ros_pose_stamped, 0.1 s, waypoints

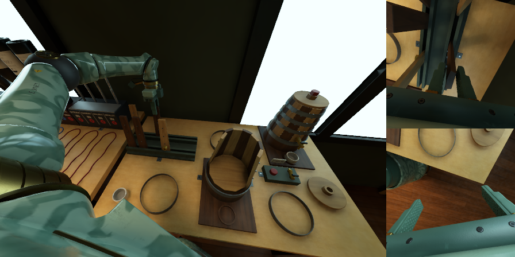R 373 -357 289, 1 0 -100, 81 -59 1, 110. L 510 457 198, -14 -6 -99, 92 37 -15, 22. Base. Head 29 45. Camera 145 40 596, 62 34 -71, 49 -87 0
right_pose: {position: {x: 0.3733, y: -0.3574, z: 0.2893}, orientation: {x: 0.891, y: 0.453, z: 0.004, w: 0.003}}
right_gripper: {position: 0.1100}
left_pose: {position: {x: 0.5103, y: 0.4574, z: 0.1980}, orientation: {x: -0.558, y: -0.826, z: 0.064, w: 0.044}}
left_gripper: {position: 0.0220}
base: {forward: 0.0000, left: 0.0000, turn_left: 0.000}
head: {pan: 0.507, tilt: 0.788}

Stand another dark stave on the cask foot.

right_pose: {position: {x: 0.3740, y: -0.3579, z: 0.2898}, orientation: {x: 0.892, y: 0.451, z: 0.002, w: 0.005}}
left_pose: {position: {x: 0.5106, y: 0.4573, z: 0.1986}, orientation: {x: -0.555, y: -0.828, z: 0.066, w: 0.043}}
left_gripper: {position: 0.0000}
base: {forward: -0.0005, left: -0.0003, turn_left: 0.000}
